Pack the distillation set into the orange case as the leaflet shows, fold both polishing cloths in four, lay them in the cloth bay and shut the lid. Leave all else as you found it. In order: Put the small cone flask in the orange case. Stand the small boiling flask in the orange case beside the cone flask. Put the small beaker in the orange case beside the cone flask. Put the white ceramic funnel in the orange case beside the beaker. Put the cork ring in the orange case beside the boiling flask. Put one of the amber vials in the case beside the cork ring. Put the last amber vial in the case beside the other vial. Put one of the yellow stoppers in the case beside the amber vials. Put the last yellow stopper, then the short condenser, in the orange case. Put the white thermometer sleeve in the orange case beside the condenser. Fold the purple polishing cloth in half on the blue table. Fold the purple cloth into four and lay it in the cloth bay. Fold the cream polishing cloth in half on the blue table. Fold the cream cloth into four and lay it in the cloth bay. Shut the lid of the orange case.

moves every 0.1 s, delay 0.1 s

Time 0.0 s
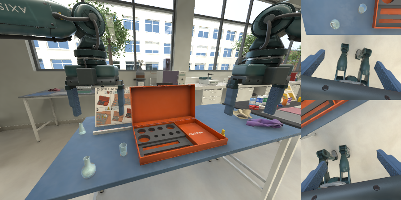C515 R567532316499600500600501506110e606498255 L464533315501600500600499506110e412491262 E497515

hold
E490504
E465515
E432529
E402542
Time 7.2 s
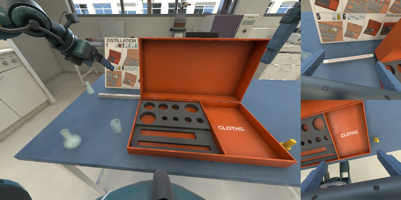C538 R578522306499600500600501493110e609488241 L447542355530571564591500458110e378515268 E505538

L498504508
hold
hold
hold
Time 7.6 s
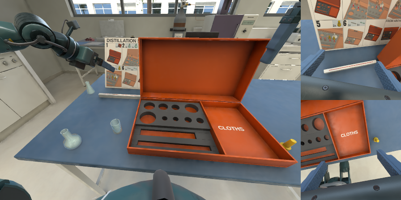C538 R578522306499600500600501493110e609488241 L446545360533566568590500456110e377518268 E505538

L502499502498500496500
L504499504495500493500
L506499507491500490500
L507498508489500488500
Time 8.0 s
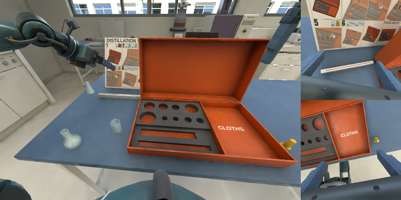C538 R578522306500600500600501493110e609488241 L447544361538567564589492456110e377518269 E505538

L507498508489500487500
L507498508489500487500
L507497508489500487500e507499511
L507497508488500487500e508499511
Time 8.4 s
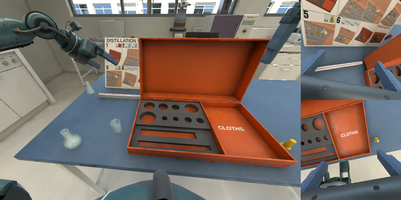C538 R578522306500600500600500493110e609488241 L450543365550568553586468459110e380518273 E505538

L507497508488500486500
L507497509489500486500
L507497509489500487500
L507496508489499487500
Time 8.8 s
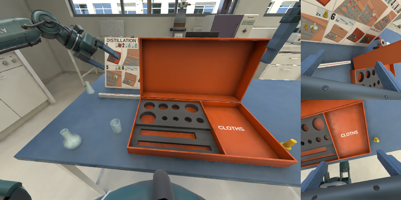C538 R578521306500600500600501493110e609488241 L453542368564565542577445467110e383519279 E505538

L507496508489499487500
L506496509489500487500
L506496509489500487500
L507496509489500487500
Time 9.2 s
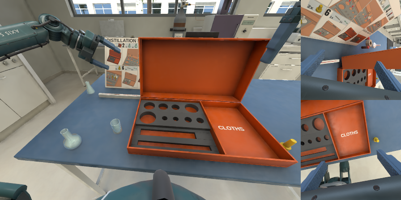C538 R578521306500600500600501493110e609488241 L456540372576557532565427478110e387522284 E505538

L507496509488500487500
L506496509488500487500
L506495509489499487500
L506495509489499487500
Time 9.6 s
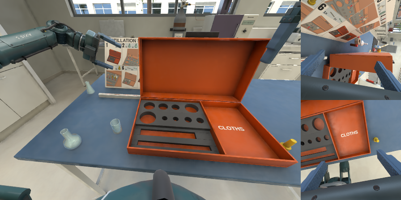C538 R578521306500600500600501493110e609488241 L458539376586546523549413492110e392525291 E505538

L506495509489500487500e513506512
L506495510489500487500
L506494510489499486500
L506495509489499486500
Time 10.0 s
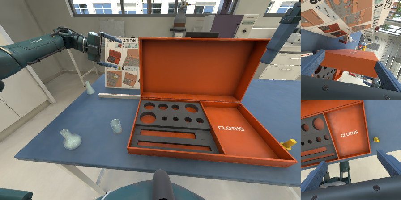C538 R578522306500600500600501493110e609488241 L461537380593532517531405508110e397528296 E505538

L506495509488500487500
L505495510489500488500
L504496508491500490500
L503497505494500493500
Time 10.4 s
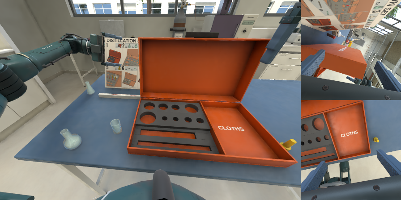C538 R578522306499600500600501493110e609488241 L463535384598516514513404524110e403533301 E505538

L502498503497500496500
hold
L500500500
hold
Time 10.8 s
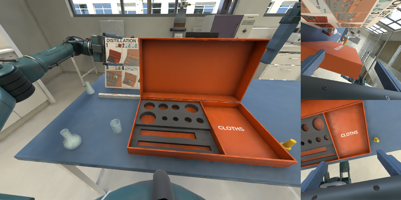C538 R578522306499600500600501493110e609488241 L464534385598512513508404528110e406535303 E505538

L499500500501499501500
L496503499501500504500
L491506497501500508493
L486509496502500512500
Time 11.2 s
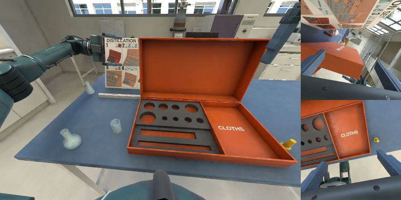C538 R578522306499600500600501493110e609488241 L462535385598515513511404527110e405534303 E505538

L482511495503500516490
L480512495503501517500
L480512494502501517495
L480512495502500517500
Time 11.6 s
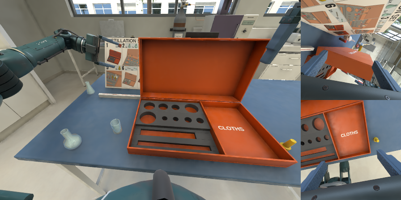C538 R578522306499600500600501493110e609488241 L455540383592536514533408523095e403530301 E505538

L480511495503500517495
L480512495503500517500e494486492
L480512494503501517496e495485492
L479511494503501517500
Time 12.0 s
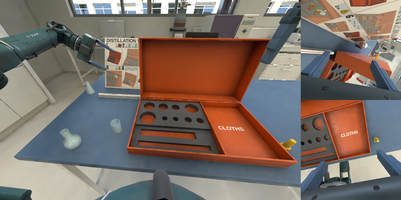C538 R578522306500600500600501493110e609488241 L446545380580557515555418519085e401525298 E505538

L478512495503500517495
L479511495503500517500
L479511495503501517496
L479510495502501517500
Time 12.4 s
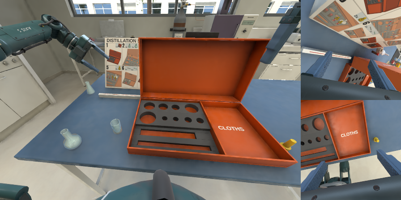C538 R578522306499600500600501493110e609488241 L438549378564575518573434515076e398520294 E505538

L478510495502500517495
L478510495503500517500
L478510495503500517495
L479510495503500517500e493496493
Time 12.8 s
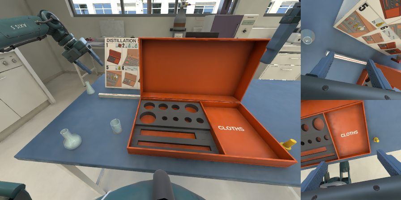C538 R578522306499600500600501493110e609488241 L428554376543588521588454513067e396516291 E505538

L479510495503501517496e493497493
L478509495503501518500e493498493
L477508495503500518495e493500494
L478508495503500517500
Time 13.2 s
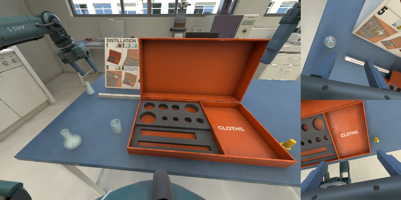C538 R578522306499600500600501493110e609488241 L419558374520595524597477510058e393515287 E505538

L479508496502500516500
L483507496502500513500
L488504498501500509500
L494502499501500505500
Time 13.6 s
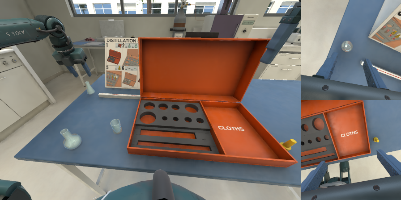C538 R578522306499600500600501493110e609488241 L411561372500596528599498510057e390514285 E505538

L499501499500500502497
L500500499500500500497
hold
hold
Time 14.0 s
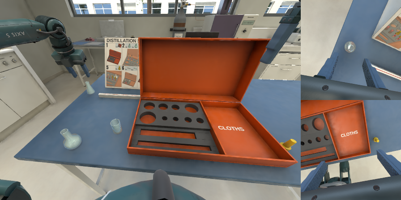C538 R578522306499600500600501493110e609488241 L410561371497596528600500510054e390514284 E505538

hold
L500505503
L499510506499500500491
L499516508
L499518509500501500495
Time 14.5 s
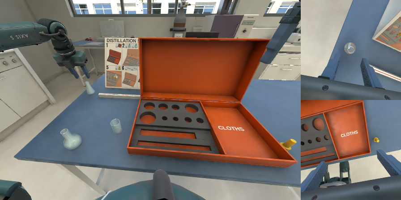C538 R578522306500600500600501493110e609488241 L410564373497596527600500510045e391515285 E505538

L499521508
L499521506
L500517504
L500512502
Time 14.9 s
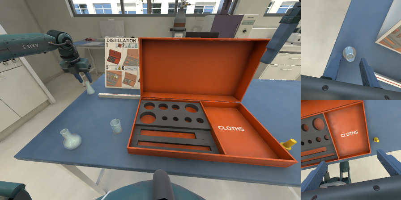C538 R578522306499600500600501493110e609488241 L409572376497596527600500509040e392518288 E505538

L500506501
L500502500500500500497
hold
hold
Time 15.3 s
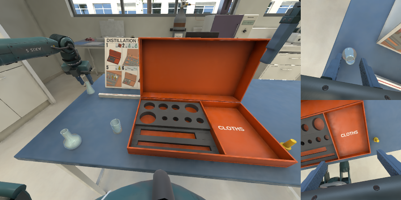C538 R578522306499600500600501493110e609488241 L410575376497596527600500509037e392520288 E505538

hold
hold
L499502500500499499497
L499504501
L499504501500499500497
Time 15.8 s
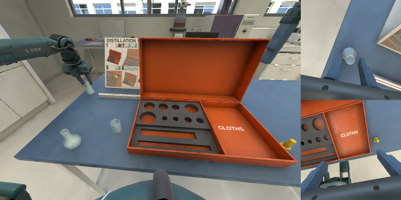C538 R578522306499600500600501493110e609488241 L409575376498596527600500510034e391520288 E505538

hold
L501500500500500500497
hold
L500500500500500500497
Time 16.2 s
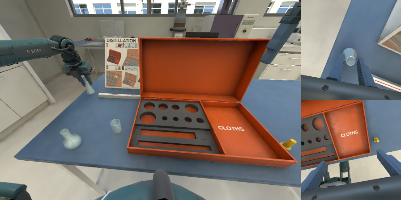C538 R578522306499600500600501493110e609488241 L409576377497596527599500510028e391520289 E505538

hold
L500500500500500500497
hold
L500499500500500500497
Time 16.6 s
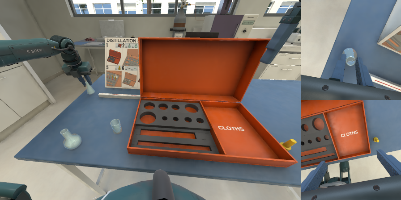C538 R578522306499600500600501493110e609488241 L409576377497596527599500510022e391520289 E505538

hold
L500500500500500500497
hold
L500500500500500500497
hold
L500500500500500500497
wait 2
L500491499
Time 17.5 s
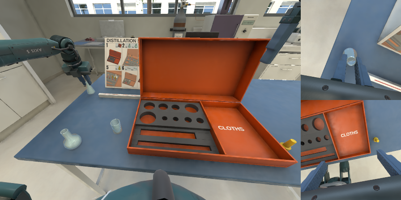C538 R578522306499600500600501493110e609488241 L409576377497596527599500510018e391520289 E505538

L501481497
L503471493
L507467489500501500500
L512471483500502500500
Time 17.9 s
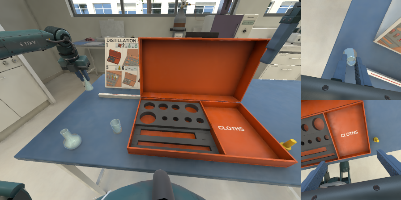C538 R578522306499600500600501493110e609488241 L410567375497596528599500510018e391518287 E505538

L519477477500503500500
L523484472500504500500
L525489471500504500500
L526493471499504500500
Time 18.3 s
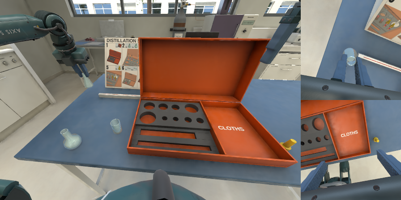C538 R578522306499600500600501493110e609488241 L418558364499596528600500505018e388514282 E505538

L526494471499504500500
L526493470500504500500e495493489
L526493470500504500500e497492490
L527493471499505500500
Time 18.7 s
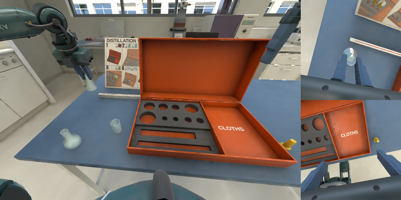C538 R578522306500600500600501493110e609488241 L430555352500596528600500499018e385512277 E505538

L529494473499505499500
L531495476500504499500
L533496480500503500500
L537497485e515485507
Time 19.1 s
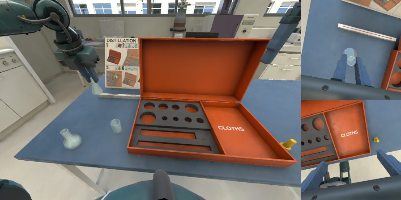C538 R578522306500600500600501493110e609488241 L442552341502596528600500493018e386509275 E505538

L538499490
L539501494
L540502497
L540501499
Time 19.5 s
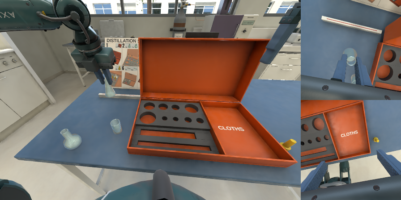C538 R578522306500600500600500493110e609488241 L459552337502596527600500492018e393503279 E505538

L540501499e530487514
L540501498e531487512
L540501498e532489512
L540501499
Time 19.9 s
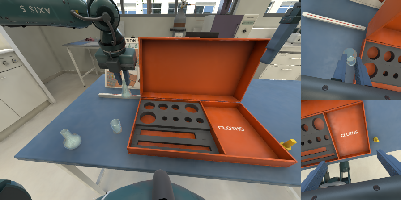C538 R578522306500600500600500493110e609488241 L476553336502596527600500492018e406498286 E505538

L539502499501500500500
L539501498
L540501498
L539503498e536497508
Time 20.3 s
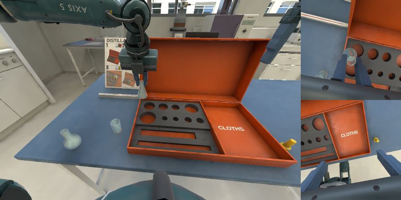C538 R578522306500600500600500493110e609488241 L493553336502596528600500492018e420495291 E505538

L539506499e536498507
L535513501e533503508
L530520503e528507509
L520521504
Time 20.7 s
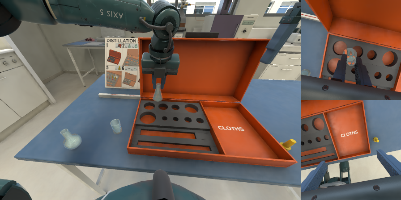C538 R578522306500600500600500493110e609488241 L509557336502596527600500492018e435495295 E505538

L511517503
L504509502
L501503501
hold
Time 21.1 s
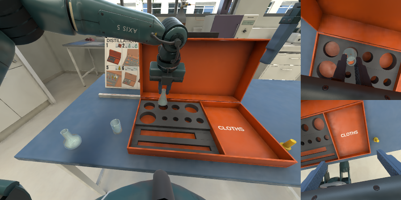C538 R578522306500600500600500493110e609488241 L513563337502596527600500492018e441498298 E505538

hold
L501504500
L502508500
L503510499
L503509499
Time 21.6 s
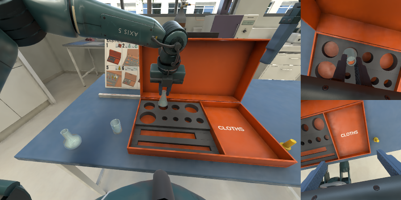C538 R578522306499600500600501493110e609488241 L514566337502596527600500492018e442499298 E505538

hold
L500502500
hold
hold
L500503500
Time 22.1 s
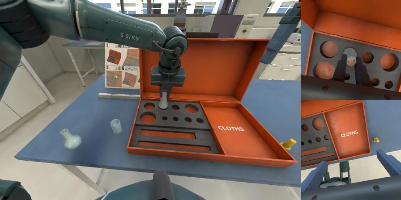C538 R578522306499600500600501493110e609488241 L514568336503596527600500492018e442499299 E505538

L500506500
L500507500
L500506500
L500504500
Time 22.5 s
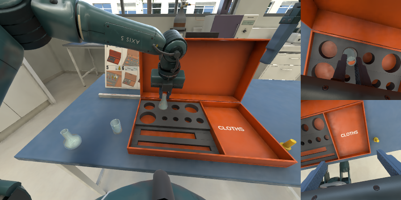C538 R578522306499600500600501493110e609488241 L514570336502596527600500492018e442500299 E505538

hold
hold
hold
L500503500
L500506500
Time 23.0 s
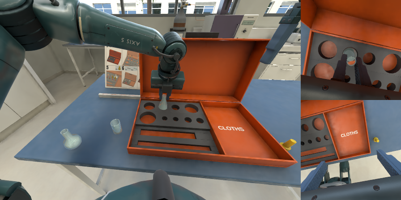C538 R578522306499600500600501493110e609488241 L514571336503596527600500492018e442501299 E505538

L500508500
L500508501
hold
hold
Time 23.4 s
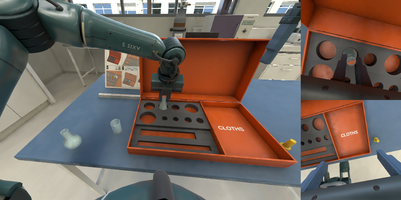C538 R578522306499600500600501493110e609488241 L514574337502596527600500492018e443502300 E505538

hold
L500500500500500500518
hold
hold
hold
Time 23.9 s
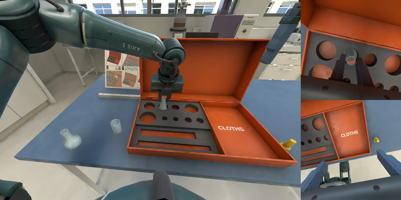C538 R578522306499600500600501493110e609488241 L514574337503596527600500492028e443502300 E505538

hold
hold
L500491498
L500481497
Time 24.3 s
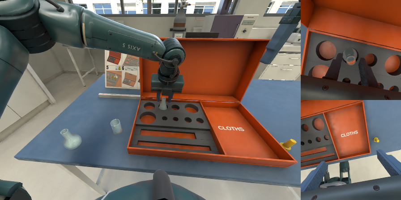C538 R578522306499600500600501493110e609488241 L514574336502596527600500492036e443502300 E505538

L497471495
L492467492e490484488
L482473487499500500500
L472483484497500500503
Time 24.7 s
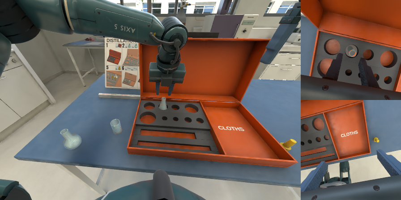C538 R578522306499600500600501493110e609488241 L512561334503596527600500492036e440497297 E505538

L466492484496500500500
L463497484497500501500
L463499483497500501500
L463500483497500501500e465499487
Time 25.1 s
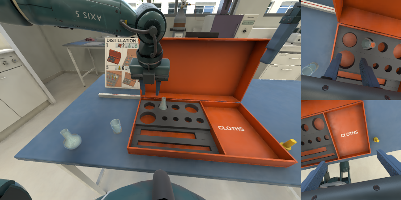C538 R578522306499600500600501493110e609488241 L497558327502597523600500492039e426495293 E505538

L463499483497500501500e466500485
L464499483496500500503e466503485
L464499483496499500500
L464499483497499501500
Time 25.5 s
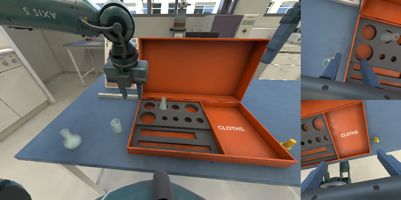C538 R578522306499600500600501493110e609488241 L482558320502598519600499492042e411495287 E505538

L464499483497500501500
L463499483497500501500
L463500483497500500500
L464500483496500500503e469514478
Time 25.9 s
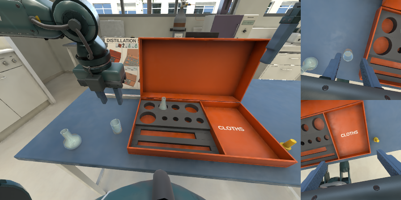C538 R578522306499600500600501493110e609488241 L466557312501599515600500492042e396500279 E505538

L464499484496500501500e471515477
L464499483497500501500e472518476
L464501482497500501500
L465503482497500501500
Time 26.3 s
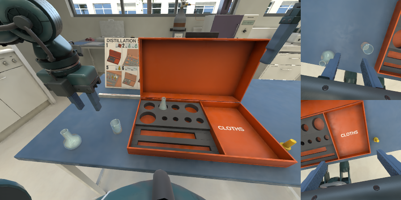C538 R578522306499600500600501493110e609488241 L452557306501599511600500492045e383507269 E505538

L466507482
L468510482
L475510485
L483507490
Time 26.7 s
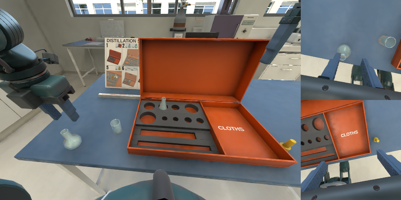C538 R578522306499600500600501493110e609488241 L437560297501600509600500492045e372520259 E505538

L491504495
hold
L500500500
hold
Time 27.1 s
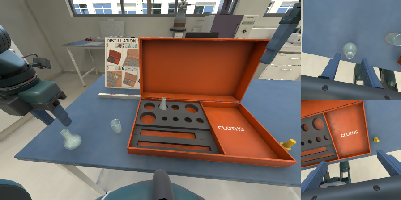C538 R578522306499600500600501493110e609488241 L433562295500600509600500492045e369526255 E505538

L500501500
L500505500
L500510499500500499497
L500516499
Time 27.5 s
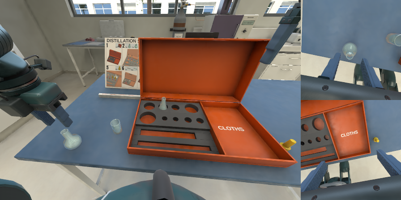C538 R578522306499600500600501493110e609488241 L433563295500600509600501493045e369526255 E505538

L499520499500500500496
L499522500
L500521500
L500517499
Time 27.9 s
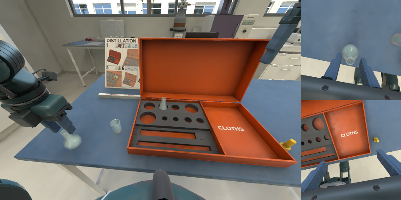C538 R578522306499600500600501493110e609488241 L433572295500600509600500493039e368530254 E505538

L499512499
L500506500499500499500
hold
L500500500500500500500
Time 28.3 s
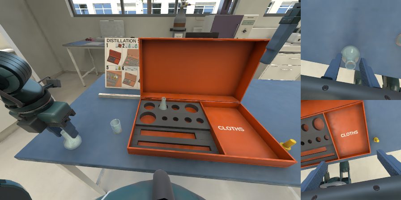C538 R578522306499600500600501493110e609488241 L433576295501600508600499493039e368533253 E505538

hold
L500500500500500500497
L499500500
L499500500500500500497
